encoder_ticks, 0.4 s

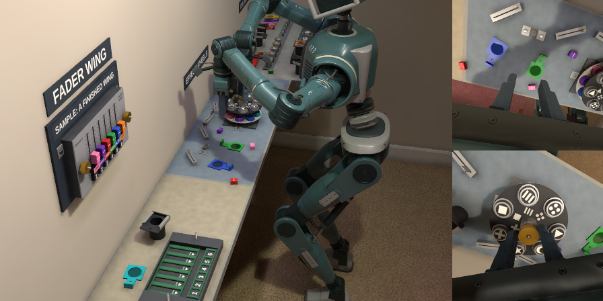R joints 117 -6 -101 88 -62 78 50, 353 117 963, 0 0 -100, -61 79 0, 35. L joints 114 75 -89 114 -74 109 -136, 367 351 1024, 1 0 -100, 5 -100 0, 36. Torso joints 314. Base. Camera -32 1954 1885, 20 -83 -53, -97 -24 0
3378,1981,894,3047,1340,2938,2621,35,3341,2901,1034,3341,1202,3286,505,36,314,0,0,2048

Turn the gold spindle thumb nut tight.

3315,1991,956,3047,1270,2996,2068,35,3341,2901,1034,3341,1202,3285,505,36,314,0,0,2048
